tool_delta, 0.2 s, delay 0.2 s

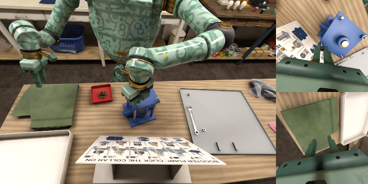R -413 489 387, -7 94 -33, 11 -33 -94, 38. L 29 445 274, 1 100 0, 76 -1 65, 12. Base. Camera 660, 6 81 59, 100 -8 0

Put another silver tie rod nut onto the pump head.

R500500500 L501500512500500500488
